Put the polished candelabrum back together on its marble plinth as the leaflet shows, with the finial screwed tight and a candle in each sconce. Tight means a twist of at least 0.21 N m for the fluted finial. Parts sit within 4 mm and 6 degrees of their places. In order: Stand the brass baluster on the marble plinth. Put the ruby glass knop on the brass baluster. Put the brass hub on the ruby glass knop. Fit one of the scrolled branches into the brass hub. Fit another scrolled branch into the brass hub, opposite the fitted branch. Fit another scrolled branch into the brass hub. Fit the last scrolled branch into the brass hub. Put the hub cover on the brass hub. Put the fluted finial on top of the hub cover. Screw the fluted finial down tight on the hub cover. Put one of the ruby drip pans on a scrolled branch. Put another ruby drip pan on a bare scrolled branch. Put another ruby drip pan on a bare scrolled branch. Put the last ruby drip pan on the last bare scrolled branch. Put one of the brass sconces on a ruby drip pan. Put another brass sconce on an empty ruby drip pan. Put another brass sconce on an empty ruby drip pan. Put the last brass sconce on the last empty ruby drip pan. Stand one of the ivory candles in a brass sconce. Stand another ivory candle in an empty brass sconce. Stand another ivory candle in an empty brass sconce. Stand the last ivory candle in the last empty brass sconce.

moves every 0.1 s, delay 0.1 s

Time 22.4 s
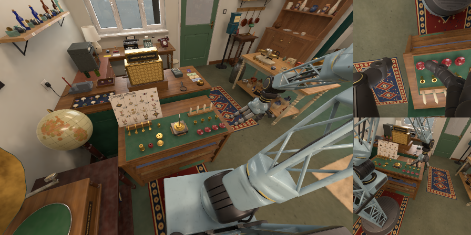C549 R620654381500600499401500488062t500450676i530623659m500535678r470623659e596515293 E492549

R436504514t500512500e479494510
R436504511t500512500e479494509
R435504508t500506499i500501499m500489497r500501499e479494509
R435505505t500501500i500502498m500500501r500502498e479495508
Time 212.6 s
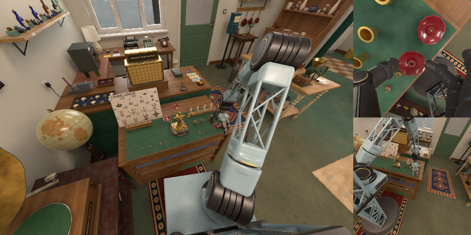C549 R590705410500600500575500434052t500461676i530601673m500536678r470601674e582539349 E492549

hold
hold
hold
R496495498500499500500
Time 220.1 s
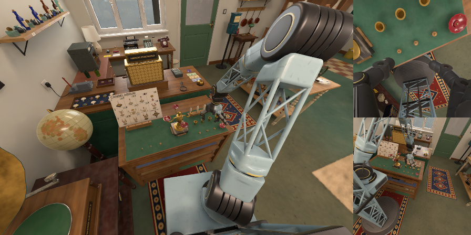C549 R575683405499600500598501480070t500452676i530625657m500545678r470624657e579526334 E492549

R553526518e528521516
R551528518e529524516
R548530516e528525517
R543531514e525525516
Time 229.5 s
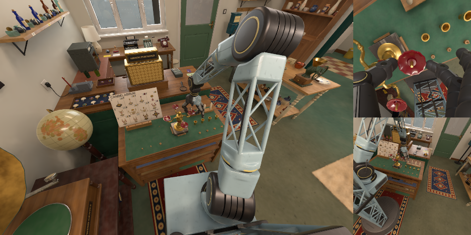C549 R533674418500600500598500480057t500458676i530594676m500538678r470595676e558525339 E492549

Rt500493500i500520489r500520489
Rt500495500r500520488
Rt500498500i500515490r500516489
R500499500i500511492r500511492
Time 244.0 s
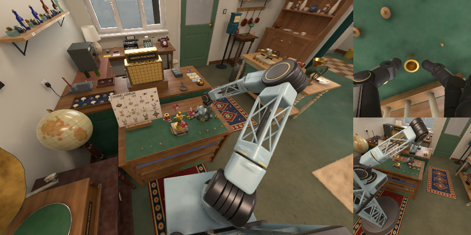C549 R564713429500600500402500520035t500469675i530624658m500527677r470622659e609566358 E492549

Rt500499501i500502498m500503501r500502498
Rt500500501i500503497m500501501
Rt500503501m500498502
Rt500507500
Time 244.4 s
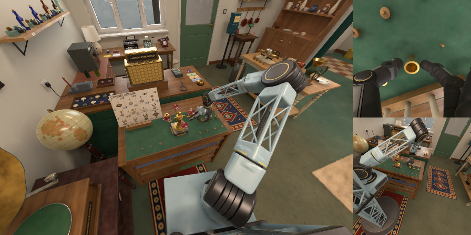C549 R564713429500600500402500520034t500470676i530622660m500527678r470622660e609566358 E492549

Rt500505500m500495500
Rt500505500m500494500
Rt500505500
Rt500503499i500503497m500494498
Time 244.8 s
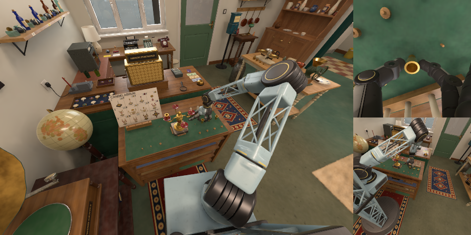C549 R564713429500600500402500520024t500475676i530621660m500522679r470622660e609566358 E492549

Rt500508497i500500499m500487494r500499501
Rt500513495i500496503m500479491r500495504
Rt500514494i500494505m500479491r500492506
R500500500t500515495i500495504m500478492r500491507
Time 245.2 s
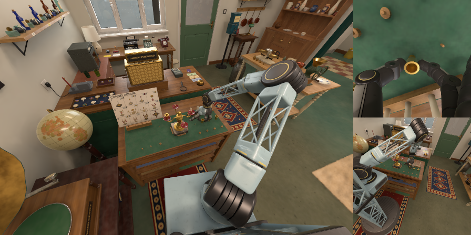C549 R564713429500600500402500520021t500476675i530614666m500521678r470617664e610566358 E492549

R500496500t500514495i500496503m500478491r500492506
R500490500i500496502r500492505
R500483500i500497502r500495503
R500479500i500498501r500496502
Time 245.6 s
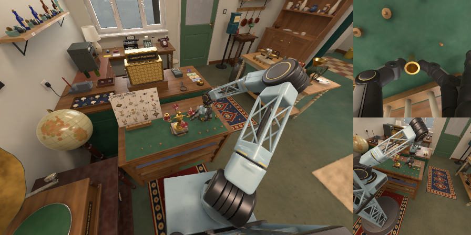C549 R564709429500600500402500520021t500477675i530608670m500521678r470607670e609563356 E492549

R499481500i500495503r500494503
R499487500
R500494500i500496502r500494503
R500498500i500497502r500494503
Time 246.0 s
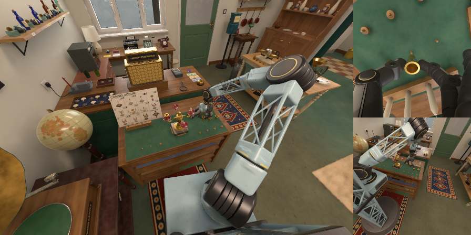C549 R564703429500600501402500520021t500477675i530604672m500521678r470601673e609559353 E492549

Ri500497502r500495502
Ri500497501r500496502
R501500500i500499500r500497501
R506496502e506499495
R513489504i500497501
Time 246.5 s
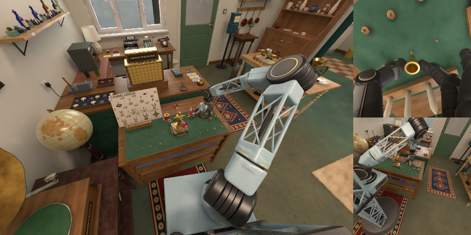C549 R564702429500600500402500520021t500477675i530601674m500521678r470595676e610559353 E492549

R523480507
R530471510
R533462513i500496501
R528456514e510488480
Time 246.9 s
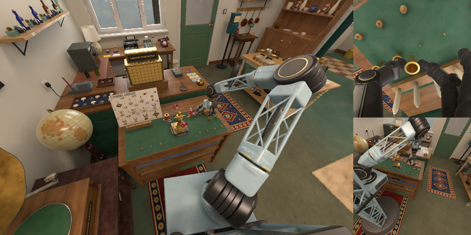C549 R574692432500600500402500520021t500477675i530597675m500521678r470594676e615556346 E492549

R506455513
R483458511
R460467507
R447478502e475487507
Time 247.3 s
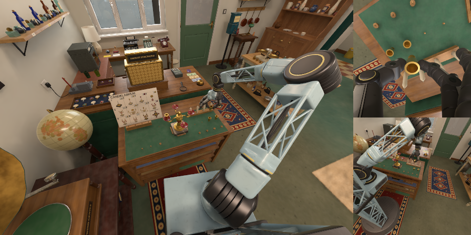C549 R574673438500600501402499520021t500477675i530594676m500521678r470594676e611549343 E492549

R443486500500500500500
R442488500
R441488499500500501500
R441488499e474494510
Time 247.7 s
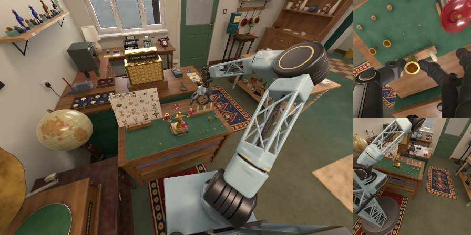C549 R550666438500600501402499520021t500477675i530594676m500521678r470594676e599546348 E492549

R442489499e475496511
R442489499500500501500e473496511
R442489499e471496511
R443490499501500501500e470498511
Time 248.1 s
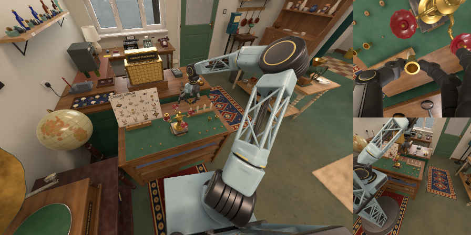C549 R525661437499600501402499520021t500477675i530594676m500521678r470594676e587545353 E492549

R446493499e471500511
R451497499e474502511
R465502500
R481507500
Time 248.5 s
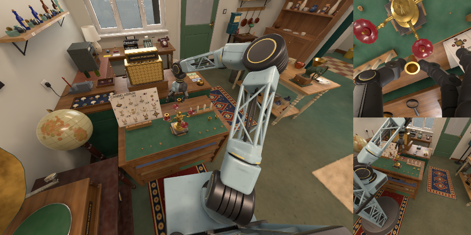C549 R503658437499600501402498520021t500477675i530594676m500521678r470594676e576546358 E492549

R493506500
hold
hold
R500501500
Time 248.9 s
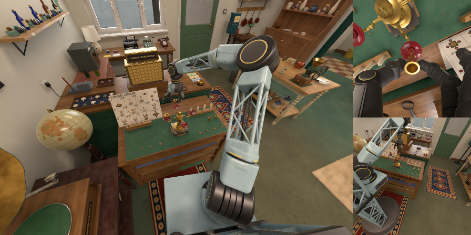C549 R500660437498600502402498520021t500477675i530594676m500521678r470594676e574546359 E492549

hold
R500502498
R500503496
R500504496
R500504496
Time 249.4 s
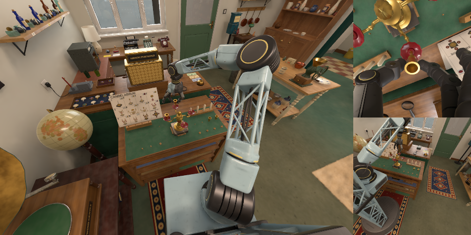C549 R500661436498600502402498520021t500477675i530594676m500521678r470594676e575546359 E492549

R500505497
R500505498
R500506499
R500506500
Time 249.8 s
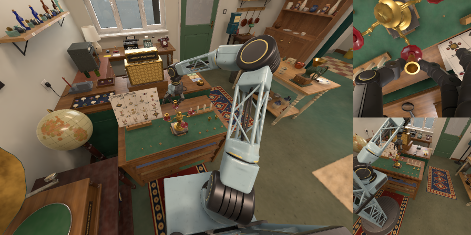C549 R500663435498600502402498520021t500477675i530594676m500521678r470594676e575546359 E492549

R500506500
R500506500
R501506500
R501506500
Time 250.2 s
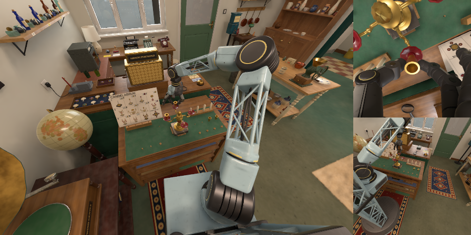C549 R500665435498600502402498520021t500477675i530594676m500521678r470594676e574547360 E492549

R501506500
R501506500
hold
hold
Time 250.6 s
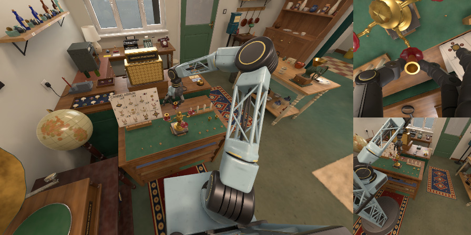C549 R500667435498600502402498520021t500477675i530594676m500521678r470594676e574548361 E492549

Rt500510497m500483494
R500501500t500503499m500494498
Rt500499500m500501500
hold
Rt500499500
Rt500499500m500500499
Rt500497500i500504498m500503500r500504498
Rt500492500i500512494m500507500r500513494
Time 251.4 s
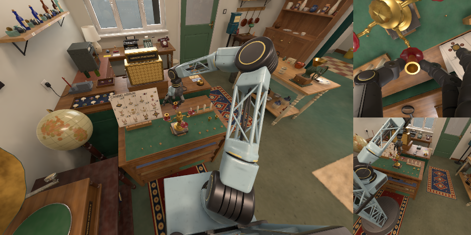C549 R500667435498600502402498520026t500474676i530595676m500524678r470595676e574548360 E492549

Rt500491500i500516491m500509500r500517491
Rt500494500i500520488m500506500r500516490
Rr500515489
R500499500i500510493r500513490
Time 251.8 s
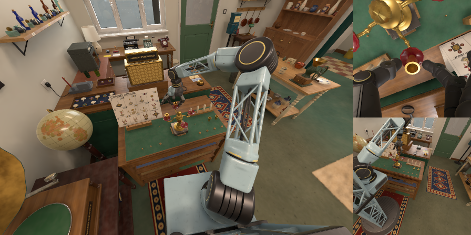C549 R500667435498600502402498520042t500467676i530616664m500532678r470615665e574548361 E492549

R500492499i500508494r500509493
R503484499r500505496
R518479500i500504497e513490487
R535481501e523490483
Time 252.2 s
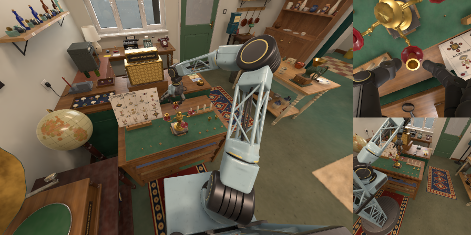C549 R503661435498600502402498520042t500467676i530624658m500532678r470624658e577545357 E492549

R550490501r500501499e528491481
R556499500499500500500e530494482
R558505500e530497484
R559509501499500499500e529500485
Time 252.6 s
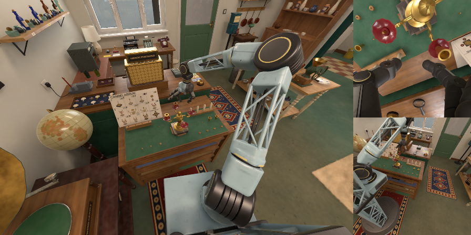C549 R525659435498600501402498520042t500466676i530624657m500532678r470624657e589543350 E492549

R559513500e528502486
R557516500e527504488
R555522501e526507491
R552528501e524511495
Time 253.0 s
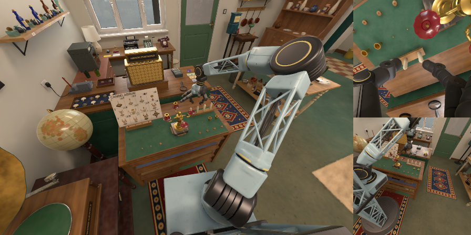C549 R550665436498600501402498520042t500466676i530624657m500532678r470625657e601545345 E492549

R548535500499501499500e523514498
R544539500e521517501
R540544500500500499500e520520504
R537547501e519521505
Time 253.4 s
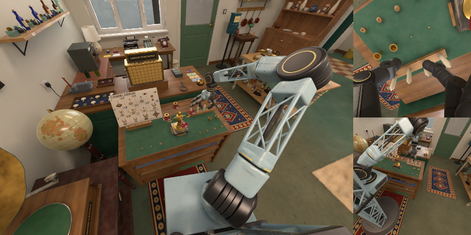C549 R569681436499600500402499520042t500466676i530624657m500532678r470625657e611553346 E492549

R533548500e517522507
R528545500e514522507
R519536500e509517506
R511525500e504510504
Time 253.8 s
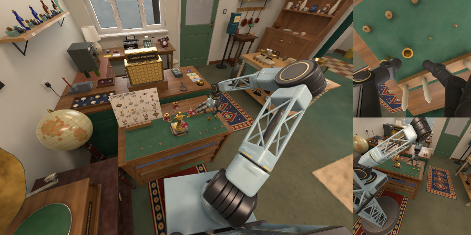C549 R581699436499600499402499520042t500466676i530624657m500532678r470625657e618563350 E492549

R503513500i500500499e501503502
Re500499500
Ri500501499
hold
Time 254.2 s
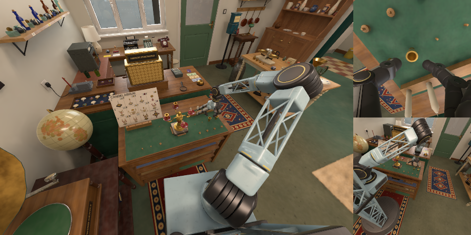C549 R582703436500600500402500520042t500466676i530625656m500532678r470625657e618565351 E492549

hold
R499506499
R499512497
R499518497
R499521498t500501500m500498500
